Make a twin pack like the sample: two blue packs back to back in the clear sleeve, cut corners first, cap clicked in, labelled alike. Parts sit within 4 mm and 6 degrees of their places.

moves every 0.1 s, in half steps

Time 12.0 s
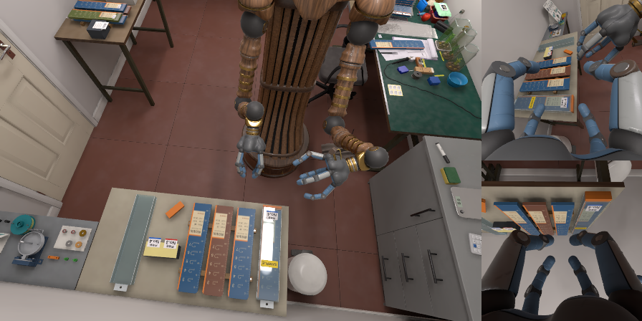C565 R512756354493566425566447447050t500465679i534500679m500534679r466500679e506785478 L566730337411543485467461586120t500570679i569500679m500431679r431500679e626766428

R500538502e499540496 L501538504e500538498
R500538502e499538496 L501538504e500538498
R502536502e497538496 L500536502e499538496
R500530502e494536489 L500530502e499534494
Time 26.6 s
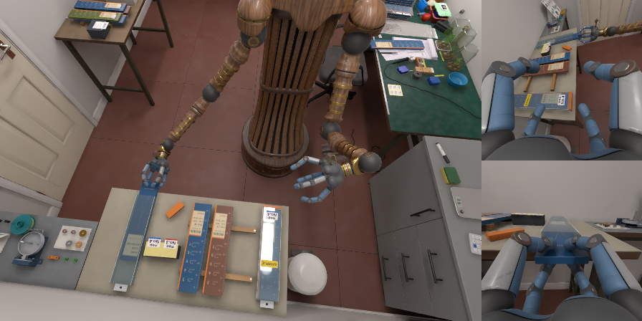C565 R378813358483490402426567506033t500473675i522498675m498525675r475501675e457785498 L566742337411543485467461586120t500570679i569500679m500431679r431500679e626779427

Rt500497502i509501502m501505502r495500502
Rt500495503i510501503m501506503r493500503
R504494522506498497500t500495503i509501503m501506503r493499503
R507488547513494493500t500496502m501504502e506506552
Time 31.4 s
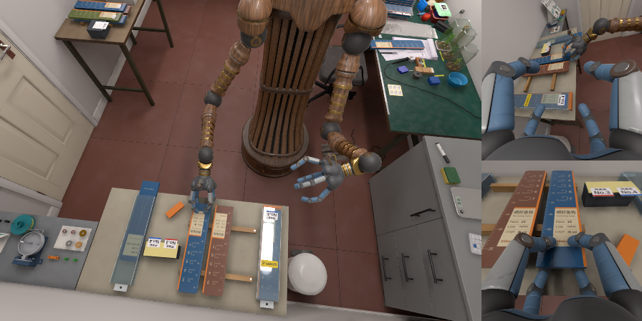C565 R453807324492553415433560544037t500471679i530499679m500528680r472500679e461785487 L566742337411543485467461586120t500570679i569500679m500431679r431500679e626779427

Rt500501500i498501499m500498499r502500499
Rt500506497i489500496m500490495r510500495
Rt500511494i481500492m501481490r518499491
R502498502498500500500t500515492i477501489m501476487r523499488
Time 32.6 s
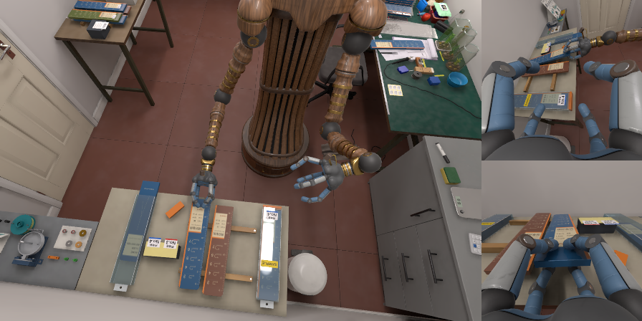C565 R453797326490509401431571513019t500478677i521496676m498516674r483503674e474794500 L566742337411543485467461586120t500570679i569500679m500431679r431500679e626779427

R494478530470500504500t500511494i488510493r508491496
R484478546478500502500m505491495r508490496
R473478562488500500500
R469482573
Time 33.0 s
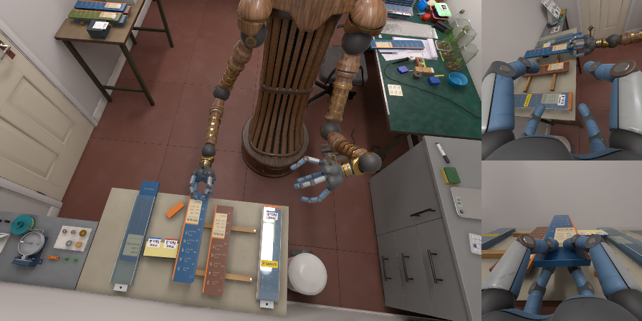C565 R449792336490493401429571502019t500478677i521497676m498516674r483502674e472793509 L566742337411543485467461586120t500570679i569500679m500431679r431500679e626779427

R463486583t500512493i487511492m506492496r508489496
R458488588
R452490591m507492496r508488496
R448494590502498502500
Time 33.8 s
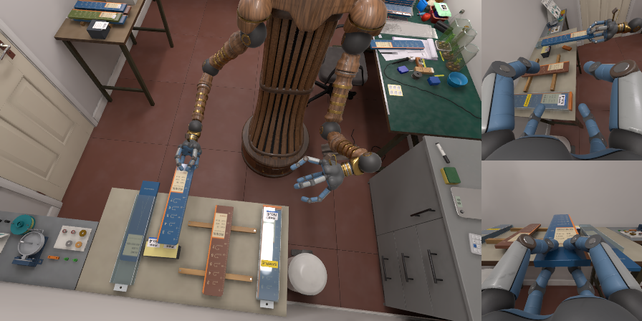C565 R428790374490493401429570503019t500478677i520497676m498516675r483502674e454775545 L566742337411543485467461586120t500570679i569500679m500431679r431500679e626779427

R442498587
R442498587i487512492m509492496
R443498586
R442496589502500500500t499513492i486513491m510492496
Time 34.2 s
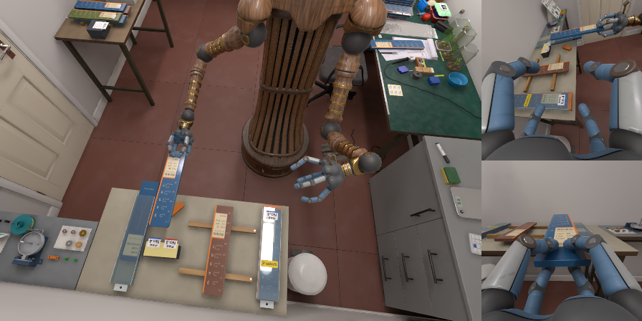C565 R415790394490493401429570502019t500478677i520497676m498516675r483502674e447761559 L566742337411543485467461586120t500570679i569500679m500431679r431500679e626778427

R444498588
R443500586e481440540
R445502586e485444536
R448504590e486444533
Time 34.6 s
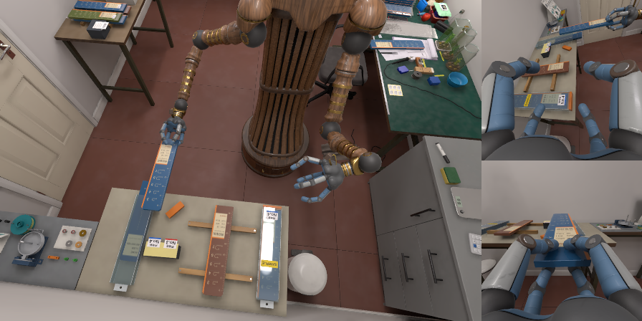C565 R402791413490495401429571503019t500478677i520498676m498517675r483502674e443746570 L566742337411543485467461586120t500570679i569500679m500431679r431500679e626778427

R452508591502500500500t499513492m511493496e500460533
R454514590e519484533
R461522591502500500500e526500530
R467530590502500502500e528504527
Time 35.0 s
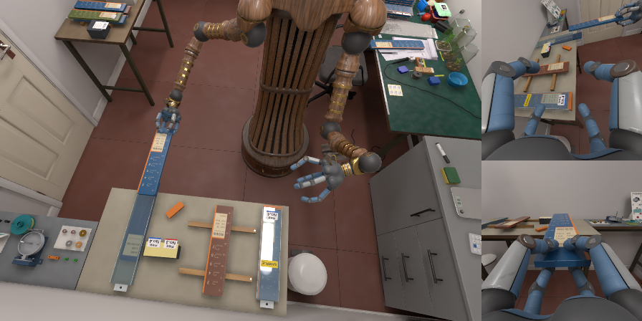C565 R392794434490496401430571505019t500478677i520498676m498517675r483502674e446741578 L566742337411543485467461586120t500570679i569500679m500431679r431500679e626778427

R473532583504500501500e525504522
R479530571e519502515
R489518549502500500500e510502508
R498506519e502502502
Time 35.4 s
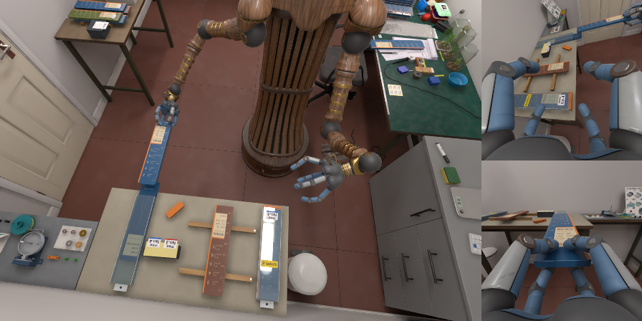C565 R387801449490499401430571506019t500478677i520498676m498517675r483502674e451741583 L566742337411543485467461586120t500570679i569500679m500431679r431500679e626778427

Rt499514492m511492496e499504496
hold
hold
R502510502502500500500
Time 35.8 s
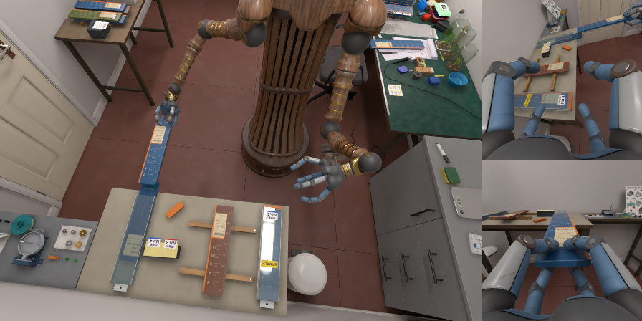C565 R387801449490500401430571507019t500478677i520498676m498517675r483502674e451741583 L566742337411543485467461586120t500570679i569500679m500431679r431500679e626778427

R506528501507502497500t499514492
R506530491507504497500t499514491i485513490
R505518475504502499500
R501506465
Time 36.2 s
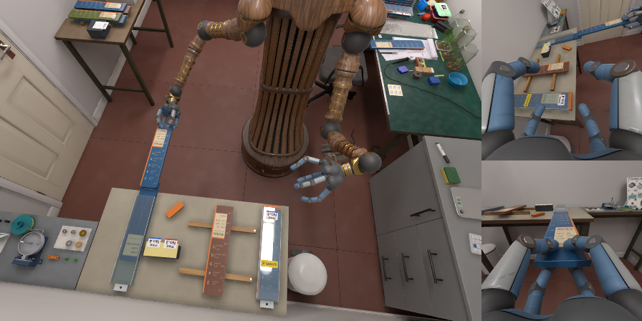C565 R388807447488504401431572511019t500478676i520498676m498517675r483502674e450742581 L566742337411543485467461586120t500570679i569500679m500431679r431500679e626778427

R499500462t499513492
R499498462
R498496460
R497496462t499513492
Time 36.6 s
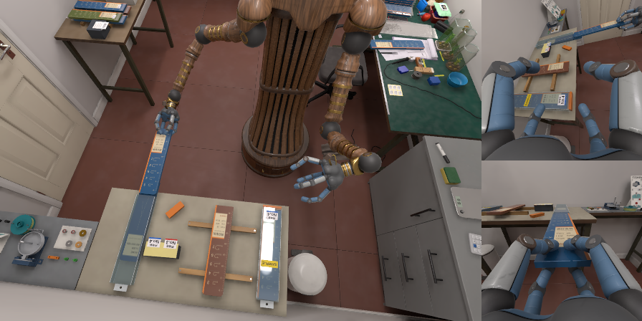C565 R387808437489505401431572511019t500478676i520498676m498517675r483502674e447745576 L566742337411543485467461586120t500570679i569500679m500431679r431500679e626778427

R499496462
R499498472500502500500
Rt499513492
R502496502
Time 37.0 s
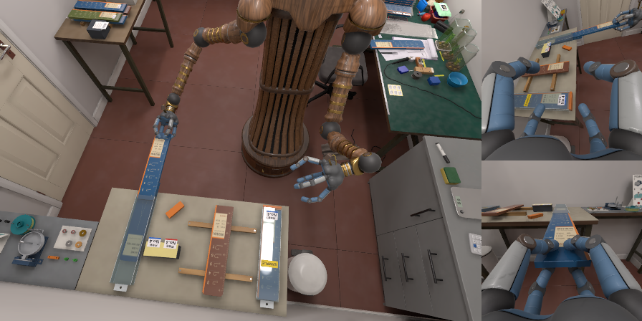C565 R386808431488505401431572512019t500478676i520498676m498517675r483502674e445746572 L566742337411543485467461586120t500570679i569500679m500431679r431500679e626778427

hold
hold
R501500485e497514486
R498502460496500501500e492526469
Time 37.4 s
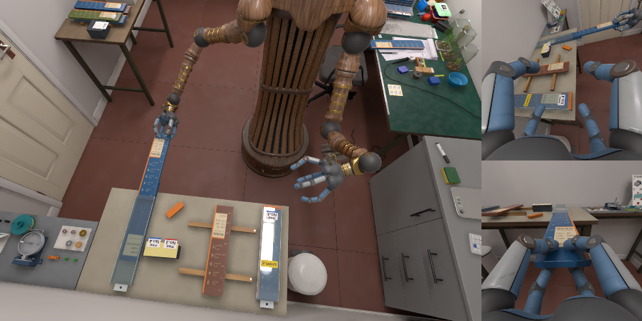C565 R386808431488505401431572512019t500478676i520498676m498517675r483502674e445747572 L566742337411543485467461586120t500570679i569500679m500431679r431500679e626778427

R497504444e487530456
R496504440496500501500t499513492e487530452
R496502438496500501500t499513492e486530448
R496500436t499513492e487530445
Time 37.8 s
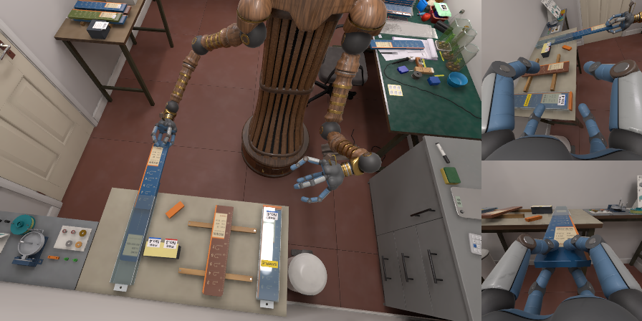C565 R385809416489502401431572510019t500478676i520498676m498517675r483502674e441753561 L566742337411543485467461586120t500570679i569500679m500431679r431500679e626779427

R496498425498502500500t499514492e484528440
R493498412t499514492
R493498403498500500500t499513492e467514417
R493498402t499513492e469510412
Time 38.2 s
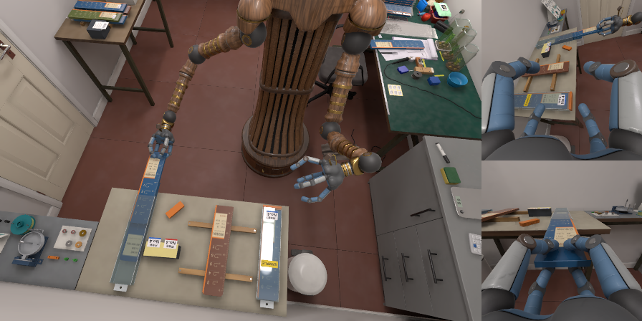C565 R383810397489501401431572509019t500478676i520498676m498517675r483502674e436757546 L566742337411543485467461586120t500570679i569500679m500431679r431500679e626778427

R491498402498502500500t499514491i485512490m512491495
R493496402
R493496402t499513492
R493496402
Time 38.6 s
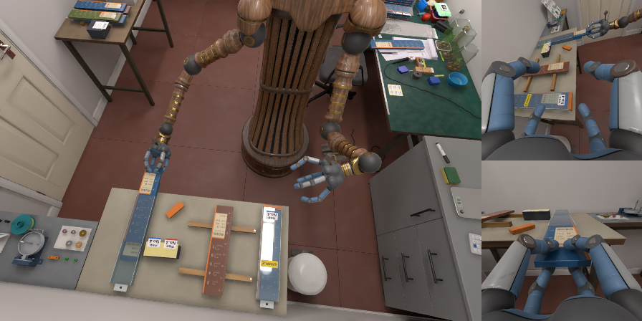C565 R381810377489501401431572508019t500478676i520498675m498517675r483502674e431760526 L566742337411543485467462586120t500570679i569500679m500431679r431500679e626779427

R493496412
R495496423
R496496450
R500496482
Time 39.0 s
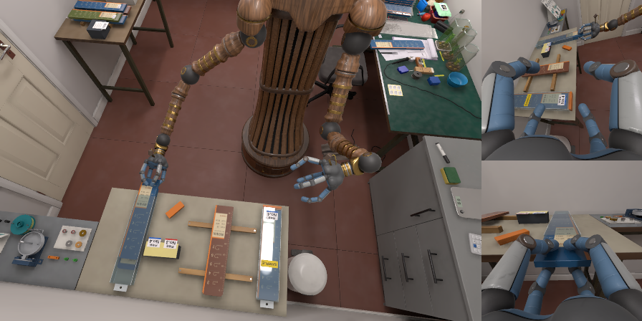C565 R379810357489501401431572508019t500478676i520498675m498517675r483502674e429760510 L566742337411543485467461586120t500570679i569500679m500431679r431500679e626779427

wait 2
Rt499514492
Rt499514492
Rt499513492
hold
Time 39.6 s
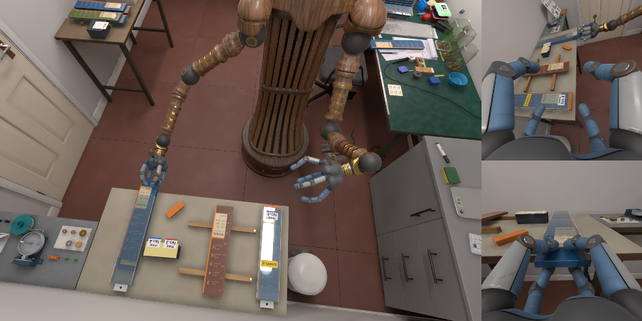C565 R379810357488501401431572509019t500478676i520498675m498517675r483502674e429760510 L566742337411543485467461586120t500570679i569500679m500431679r431500679e626779427

Rt499514492
Rt499514491
Rt499514492
Rt499513492
Rt499510494i489507493m507494497r506493497
Rt500503498i497503498m502498499r502497499
Rt500499500i501500500m500501500r499500500
Rt500499500i501500500r499499500
Rt500498500i502501500m501502500r498499500
Rt500498500i502501500m501503500r498499500
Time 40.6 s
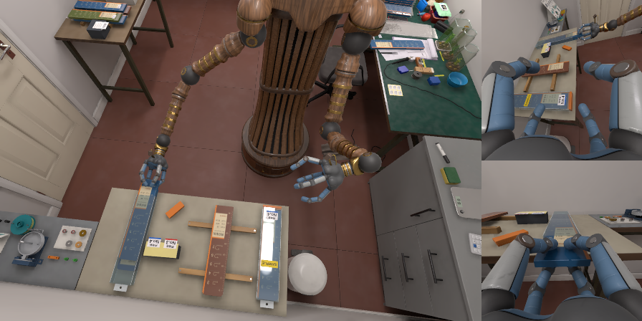C565 R379810357488501401431572509024t500475677i523497676m497519675r481503675e429760510 L566742337411543485467461586120t500570679i569500679m500431679r431500679e626779427

Rt500493500i508502501m502510501r491498501
Rt500490501i512503502m503515503r486497503
Rm502512503r487498503
Rt500496501i506501502r492499503
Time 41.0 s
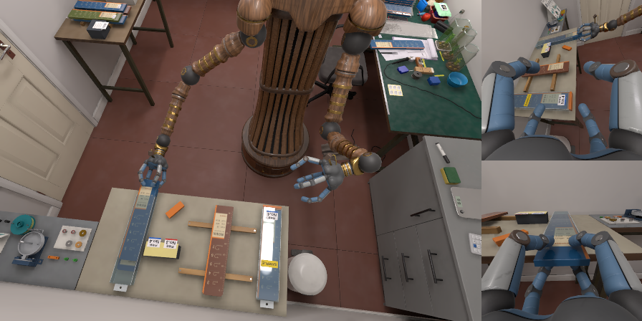C565 R379810357488501401431572509045t500466678i532500677m499531677r469501677e429760510 L566742337411543485467461586120t500570679i569500679m500431679r431500679e626779427

R502496508t500499501m501503501
R504496530
R506496552
R506494564502502500500
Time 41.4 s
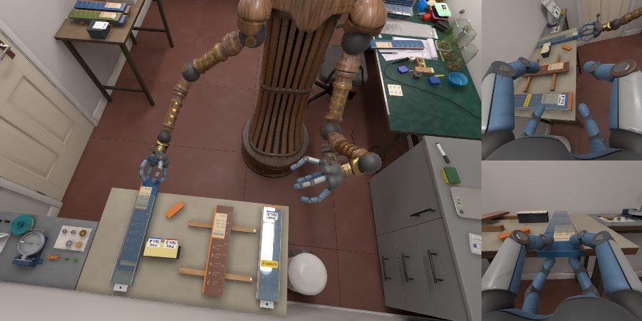C565 R379810365487501401431572509049t500465679i535500679m500534678r466501679e430761516 L566742337411543485467461586120t500570679i569500679m500431679r431500679e626779427

R505492558508504498500
R499484535522512496500
R494480511533520493500
R494478501537522493500
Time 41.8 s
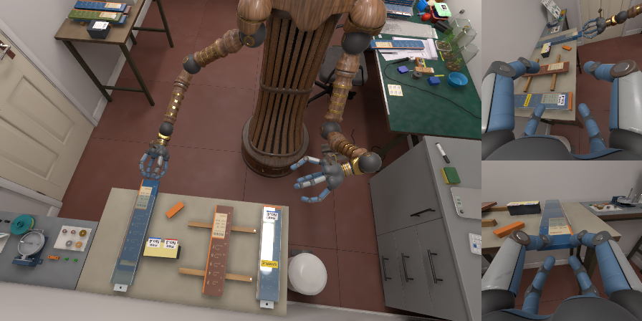C565 R378807371477520405436571530049t500465679i535500679m500534678r466501679e431758529 L566742337411543485467461586120t500570679i569500679m500431679r431500679e626779427

R498478498539520490500e503500506
R494478491533518492500e509518482
R495484476527516495500e514530458
R495490462516510497500e517536442
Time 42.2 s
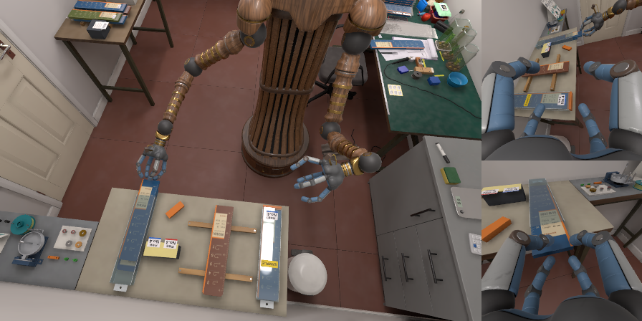C565 R376805369468541415445565552049t500465679i535500679m500534678r466501679e432761527 L566742337411543485467461586120t500570679i569500679m500431679r431500679e626779427

R494494450506504499500e522538435
R496498446e521534431
R498498445
R498498447
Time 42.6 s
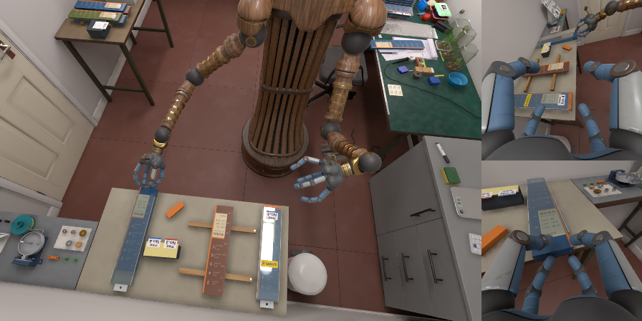C565 R375805357467544417446564555049t500465679i535500679m500534678r466501679e435766514 L566742337411543485467461586120t500570679i569500679m500431679r431500679e626778427

R496496450
R498496458
R498496468
R499496474
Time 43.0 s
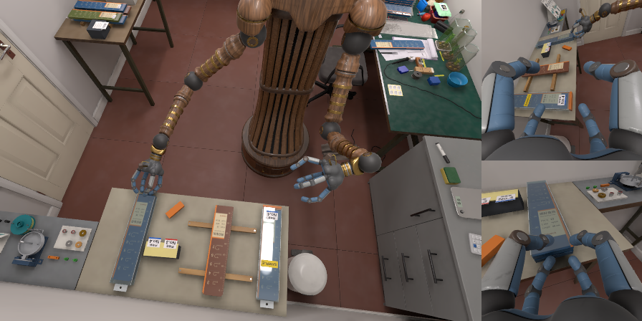C565 R374805346467544417446564555049t500465679i535500679m500534678r466501678e434765504 L566742337411543485467461586120t500570679i569500679m500431679r431500679e626779427

R499496476
R501496484
hold
R505496515m500501501r499499501
